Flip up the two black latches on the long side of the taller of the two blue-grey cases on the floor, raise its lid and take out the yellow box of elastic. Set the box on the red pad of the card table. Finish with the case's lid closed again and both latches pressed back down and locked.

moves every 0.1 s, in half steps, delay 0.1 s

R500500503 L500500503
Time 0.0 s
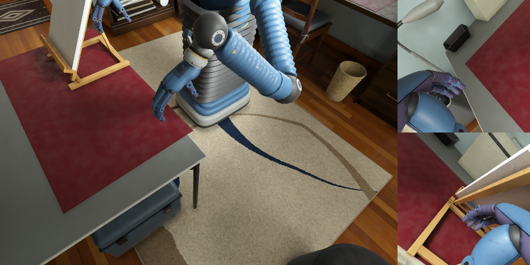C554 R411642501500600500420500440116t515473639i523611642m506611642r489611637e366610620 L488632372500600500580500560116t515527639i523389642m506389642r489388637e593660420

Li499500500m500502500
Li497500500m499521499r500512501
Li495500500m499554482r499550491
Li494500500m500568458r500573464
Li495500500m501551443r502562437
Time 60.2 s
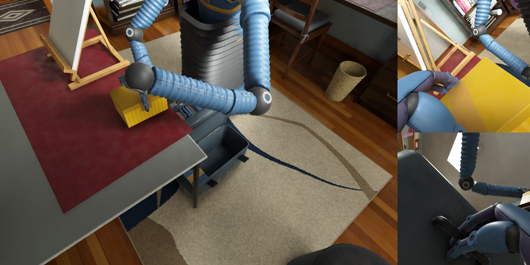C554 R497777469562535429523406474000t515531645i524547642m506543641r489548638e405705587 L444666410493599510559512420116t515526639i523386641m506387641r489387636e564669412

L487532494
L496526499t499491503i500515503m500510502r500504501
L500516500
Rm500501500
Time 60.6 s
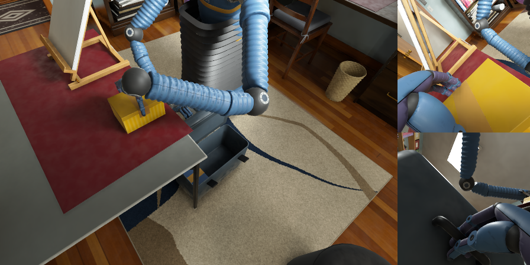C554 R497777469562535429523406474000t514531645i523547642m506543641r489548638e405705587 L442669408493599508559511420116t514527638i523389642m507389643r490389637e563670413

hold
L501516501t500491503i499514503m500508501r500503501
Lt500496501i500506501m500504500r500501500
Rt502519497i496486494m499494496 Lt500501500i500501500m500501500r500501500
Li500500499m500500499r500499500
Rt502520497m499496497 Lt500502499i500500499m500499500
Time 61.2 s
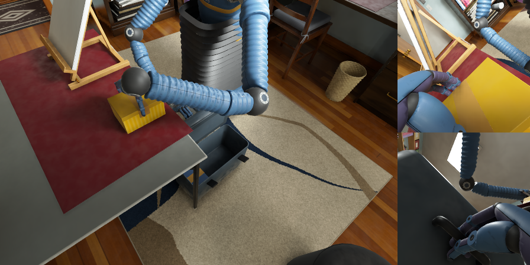C554 R498777469562535429523406474000t514530645i522548643m506543640r489548638e405705587 L442669408493599508559510420116t514529638i523387641m507387642r490387637e563670413

Ri497485493m500498499r501492496 Li499500500m500500499r500499500
Lt500501499i500499500m500499499r500499499
Lt500505497i500496497m500495496r500496496
Lt500510495i500491494m500491494r500491493
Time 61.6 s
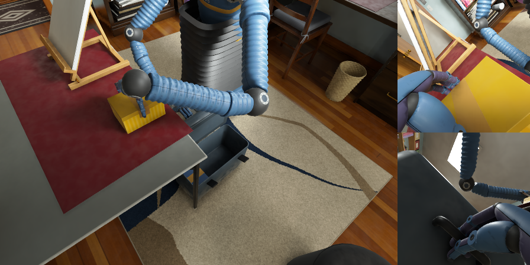C554 R497777469562535429523406474000t514530645i523548643m506543640r489548638e405705587 L442670408493599509559511420116t514532636i523384640m507385640r490385636e563671413

Lt501513492i500489492m500489492r500491494
Lt501514489i500489492m499489492r500490494
Lt501514484i500490492m499489491r500488492
Lt501508490r500491493
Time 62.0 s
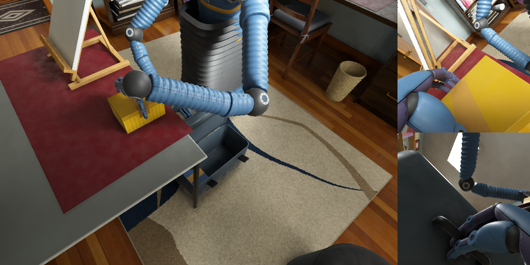C554 R497777469562535429523406474000t514530645i523548643m506543640r489548638e405705587 L442671408493599509559512420116t515548624i523371630m506371630r489372627e564671413

Lt500501498
Lt500499501
Lt499499502
hold
Rm500499500
L500498503
hold
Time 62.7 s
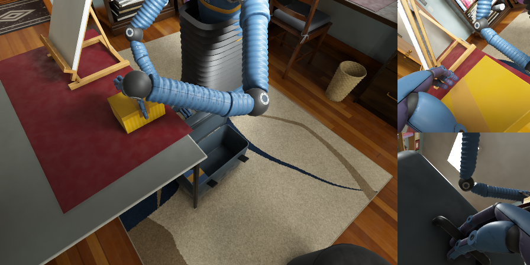C554 R497777469562535429523406474000t514530645i523548643m506543641r489548638e405705587 L442671408493599510559512420116t515548624i523367627m506367626r489367622e564671413

hold
L500480503
L503450503
L509432505
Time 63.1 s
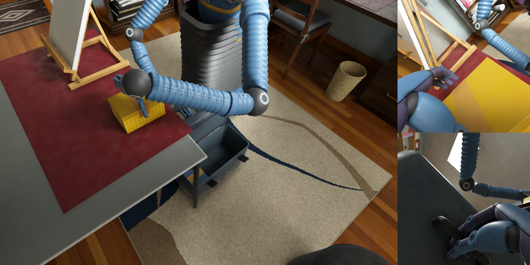C554 R497777469562535429523406474000t514530645i523548643m506543641r489548638e405705587 L442666408493599510559512420116t515548624i523367627m506367626r489367622e562669412

L516430509
L522436512e504470490
L529436513
L542440516
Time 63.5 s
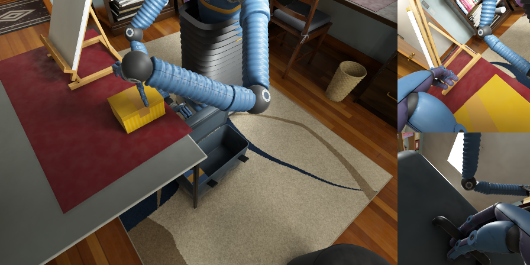C554 R498777469562534429523406474000t514530645i523548643m506543641r489548638e405705587 L447651410492599509559512420116t515548624i523367627m506367626r489367622e564663410

L553446521
L541462518
L519484509
hold
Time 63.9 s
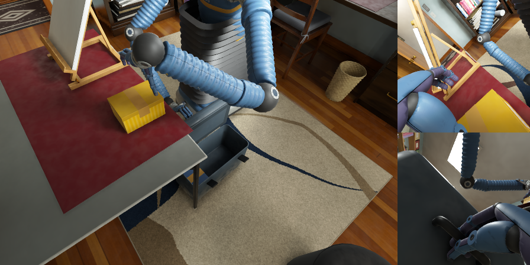C554 R498777469562535429523406474000t514530645i523548643m506543641r489548638e405705587 L455643413492599509559512420116t515548624i523367627m506367626r489367622e569660409

hold
R500500503
Lt500500501i499502502m500504502
Lt500495505i497507507m499530506r499515505
Lt500488510i494515512m499574491r499562503
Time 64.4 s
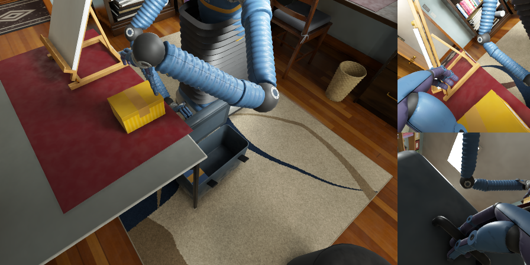C554 R498777469562535429523406474000t514530645i523548643m506543641r489548638e405705587 L455644413493599510559512420116t515547625i522368628m506369628r489367623e569660409

Lt500484511i493519512m500587463r500593472
Lt500485509i495515509m502563454r502580448
Li498508504m502525467r502539447
Lr502509471
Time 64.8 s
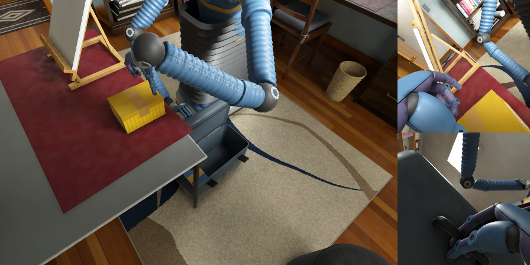C554 R498777469562534429523406474000t514530645i523548643m506543641r489548638e405705587 L455644413493599510559512420090t515530638i515387642m506462591r490465588e569660409

Lm500502493
L502500504500498500500t500499500i500501500m500502495
R503496500501502501500 L532504507506490500500t500496502i500504500
R507490495504502504500 L573510512510480498500t500494502i500505500
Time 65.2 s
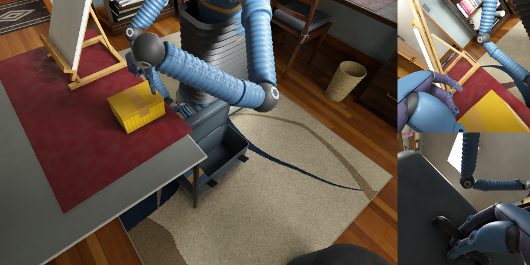C554 R498777469562535429523406474000t514530645i523548643m506543641r489548638e405705587 L455644413493599510560513421085t515527638i515390642m507466581r491468570e572660409

R514484488509500508500m500499500 L601514513513474498500t500491502i500505500
R518478484512500511500 L608514514514474499500i500505500
R520476481513500512500 L597514515513476498500t500493501i500505500
R522478479513502512500e486478482 L579512514511478497500t500493502i500505500e622458524
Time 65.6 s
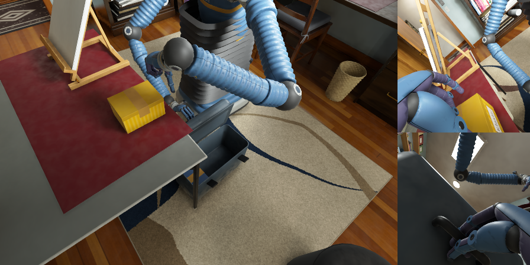C554 R500774466559543432529410467000t514531645i523548643m506543641r489548638e402701585 L476646416491598517574519435072t515519641i515396642m507466581r491468570e603657414

R520478478512502511500e491480481 L569510511510482498500t500493503i500505500
R519482482510500509500e495486488 L557508508508486500500t500491499i500505500
R514486488506500508500e497492492 L539504508506490500500i500505500e567444518
R508490491503500506500 L527504506504492498500t499500500i500505500e553440513
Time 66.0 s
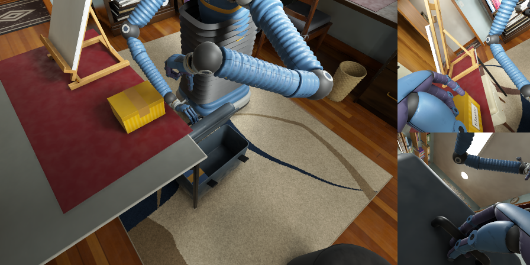C554 R504771461555554437536416459000t514531645i523548643m506543641r489548638e401697582 L489648418489597522581522446058t516508643i515403642m507466581r491468570e623645418

R507492493504502504500 L524502506503494500500t499505501i500505500e546432512
R510492492504502504500 L524502506503496500500t500500499i500505500e549416514
R508492494504500504500 L527504506503496500500i500505500e551380519
R510492492503500506500 L524504506503494500500t501494498i500505500e545348525
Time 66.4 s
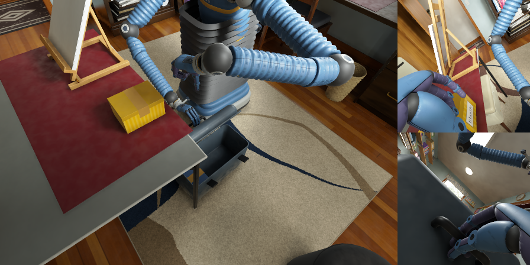C554 R506770459553558439538419456000t514531645i523548643m506543641r489548638e401696580 L494649419488596524584523450058t515511643i515409642m507466581r491468570e635624422

R510492492502502504500 L522504509503494500500t500496500i500505500e530366524
R510490492503502503500 L523502507503494500500t500495501i500505500
R516490485507500507500 L540508506506490500500t500495501i500505500
R523486475511500512500 L561508507507484498500t500495501i500505500
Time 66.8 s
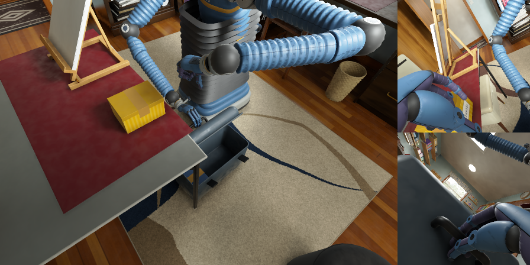C554 R507769457551562441541422453000t514531645i523548643m506543641r489548639e401696579 L499650420488596526586524454049t515504642i515415642m507466581r491468570e642596429

R528484469514502515500 L576512509510480498500t500495501i500505500
R532488464518502516500 L582524507511478499500t500495501i500505500
R538484458521500519500 L587534503511476499500t500495501i500505500
R540488455521500519500 L583544497511476497500t499496501i499505500e548478557
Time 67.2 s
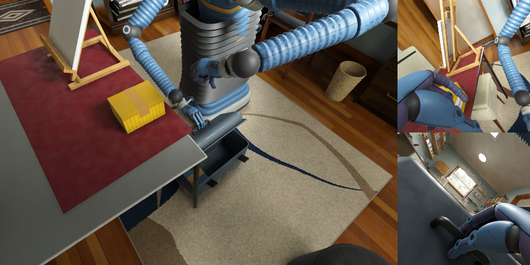C554 R513768450543575450549434444000t514531645i523548643m506543641r489548639e407699575 L515653421484594531592526470040t516499643i515422642m507466581r491468570e653578444

R539494457519502517500 L576554493511476497500t499496500i499505500e550520543
R538502458518502519500e585570493 L569566487511478497500t499496500i500505500e548548530
R538504458518500519500e581550476 L566576481511480497500t500496500i501505500e542558525
R535508461518502519500e570528461 L561584477510480498500t499495501i500505500e536564519
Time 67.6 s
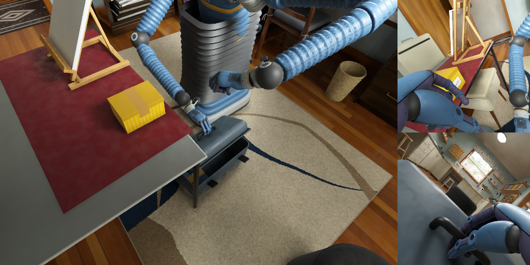C554 R521769442532587463557451434000t514531645i523548643m506543641r489547638e422710571 L531665418479591536596526489033t515495643i515428642m506465580r491468570e663585453

R532512464516502518500e561512453 L560586476510478498500t499495500i500505500e535566518
R530512467515502516500e561510456 L560586476510478498500i500505500e531564517
R528516469513500515500m500501500r501492496e568516464 L560588476511480497500t499496500i500505500e528566517
R524518473511500512500 L558586474508480497500t499495500i500505500e526568518
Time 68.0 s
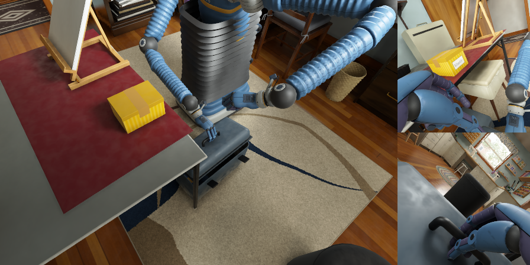C554 R526773435521595477562469428000t514530645i523548643m506543641r490547638e434713563 L544684413474588540596526507026t516491644i515434642m506465580r491468570e671599457

R520516478509502511500 L558586474508478497500t499495500i500505500e524570521
R517514481505502507500 L560586476510478498500t499495500i500505500e522570523
R516516485502500504500 L560588476510480498500t499495500i500505500e523578526
R509514490 L560584476508480497500t499495500i500505500e520576526
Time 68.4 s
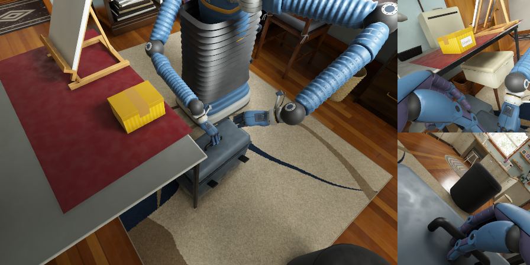C554 R530778432514598485564480426003t514528644i523548643m506544641r490547639e441712556 L556702407468585542594523523020t516487644i515440642m506464580r491468570e676614463

R505516494 L558586477508478497500t499495500i500505500e515570525
R501514499 L553588483510478498500t499495500i500505500e508552515
R499512501t502524499i496482490m499494496r500493496 L553590489510480498500t499495500i500506500e506544514
L549592496508482497500t498495500i500506500e507554517
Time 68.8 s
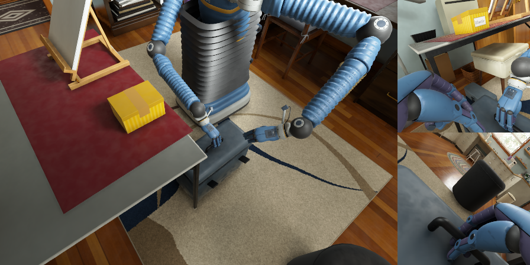C554 R531779431513598487564482426003t514529644i523549643m506545641r490547639e442712555 L567721402463582543590520539013t517483644i515446643m506464580r491468570e679626467

Re505506507 L548594503507482498500t498495500i500506500e510572531
L543594512507482498500t498495500i499506500e509580538
Rm501497498r500492496 L541596518507482498500t499495500i500504500e508596551
L536596519507484498500t499495500e506606562
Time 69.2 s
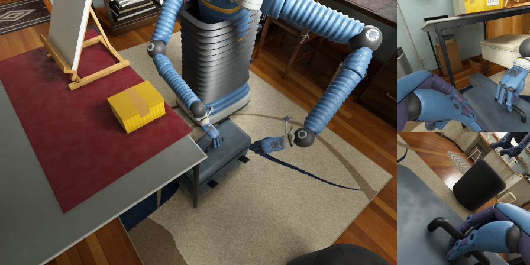C554 R531779430512598487564483425002t515528644i524548643m505543640r489547639e443711555 L577741404458580544584516552006t516480645i515453643m506464580r491468570e681643476

L538598521507484498500t498495500e499616569
L535594521507484498500e492612568
L534590520506484497500t499495500e484618577
Rr501491495 L535590518506484497500e472630588
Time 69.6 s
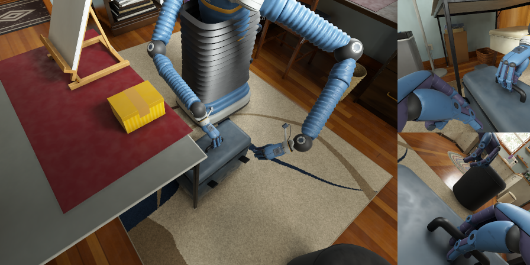C554 R531779430512598487564483425002t515528644i524548643m506543640r489547640e443712555 L585762408453577543577512563002t516477645i515455643m506464580r491468570e680668492

L538596521507484498500t499496499m500501501e461630588
L528572517506488500500t499496499e466590561
L512534508e483538522
Lt499495499e496506502
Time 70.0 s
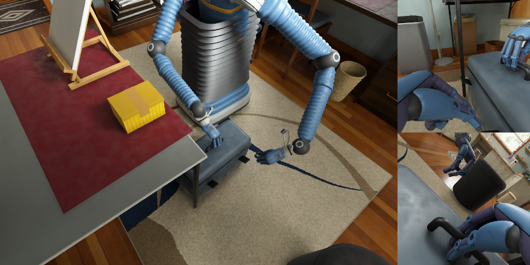C554 R531779430512599487564483425002t515528644i524548643m506543640r489547639e443712555 L590778411449575542571508570000t516473644i515455643m506464581r491468570e673687505

L500498500t499495498
Lt499495498
Rm499498499r502490495 Lt499495498
Lt499499499i500503499
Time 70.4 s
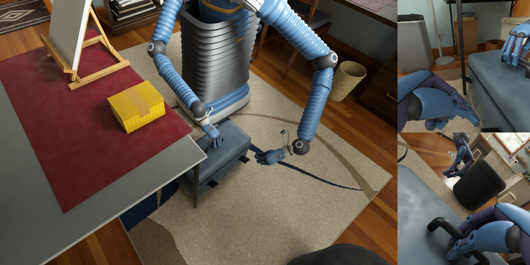C554 R531779430512599487564483425003t515528644i524548643m506543640r489547639e443711555 L591778411450576542571508570000t517466644i515453643m506465581r491468570e673687505

L501498501t499497499i501507497m500501498r500500498
L507498501m500500497r500500496
L514496499500500497500i501506497
L521494498501500496500m500500497r500499496
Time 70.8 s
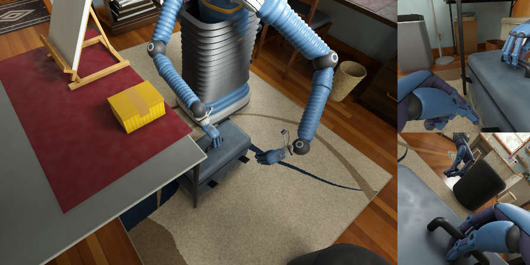C554 R531779430512598487564483425003t515528644i524548643m505543641r490547640e443711555 L592778411450576542571508570000t517465644i515453643m506464580r491468568e674686505

L528492496501498496500i500505498m500500497e512476489
L535492494501498496500m500500497r500499498e513472485
L541488494503500494500t499498498m500500497e515468487
L545486492504500493500m500500497r500500499e516462485
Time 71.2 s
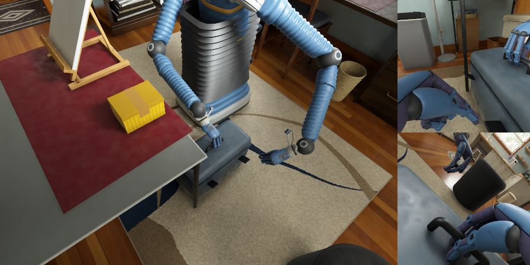C554 R531779430512598487564483425003t515528644i524548643m505543641r490547640e443712555 L598776410452577542570505571000t517464643i515453643m506464579r491467564e677680503

L549482490502498491500t499499498i501505498e518458484
L555480490502498491500t499501498i501504498r500500501e518454484
L558478490502500491500i500504498m500501498e517450478
L559474486504500490500i500504498m500501499r500501502e516448474
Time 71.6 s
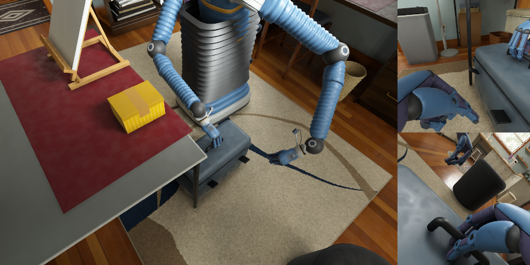C554 R531779430512598487564483425003t515528645i524548643m505543641r490547640e443711555 L610773408457579544570499572000t517463643i515452643m506463579r491467564e681670500

L559472486504500490500e516444474
L559466483504500490500t499502498e514440470
Rt500524498i494482490m500499499 L557464482505500488500i500504498r500500501e511440467
L554462479505500488500e508438461
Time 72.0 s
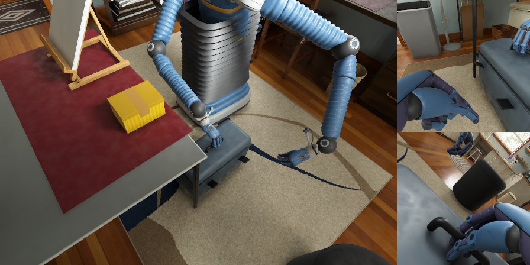C554 R531779430512598487564483425003t515528645i524548643m505543641r490547640e443711555 L623766404463581546569491571000t517462643i514451643m506463579r491468566e685657495

L553462478505500488500t499503498i500504499e505434456
Ri499483491m500498499r501490494 L550462478505500488500e502434456
L544460475505502488500i500503499e498434455
L540460474505502488500t499504498i500502499m500501499e493438451
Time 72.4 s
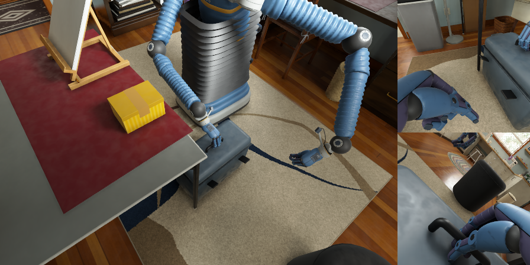C554 R531779431512598487565482426003t514528644i522548642m506544641r490547640e443712555 L634758399470582549568483571000t517462643i514451644m506463579r491468567e686643487

L534460471505502488500m500502499r500500501e492438449
L530462473505502488500e486442447
R497512503494500497500 L521466473507502490500r500500501e480444442
Rt502524498i495482491m500495496r500492496 L516466471505502491500e477448442
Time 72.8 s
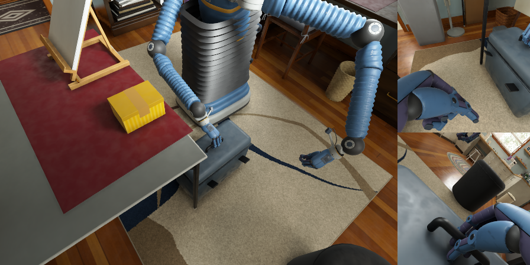C554 R531779430512598487564482426003t515528644i524548642m506544641r490547640e443711555 L641749393477582553568474569000t518462643i514451644m506464580r491468567e683629477

L511472473507502490500e475456445
L504474474508504491500e470458443
L499480475507504493500e466460439
R497512500 L496484478507504493500t499505498e464466441
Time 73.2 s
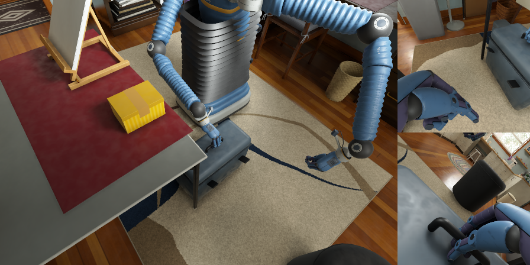C554 R531779431513598487565482426002t514529644i521548642m506543640r489547640e443712555 L644743387484580557567466566000t518462643i514451644m506464580r491468568e678619466

L492490479507502493500e465476444
L488494481508502494500e460478443
L485498484508502494500t499505497e460486443
L482504487508504494500e461492448
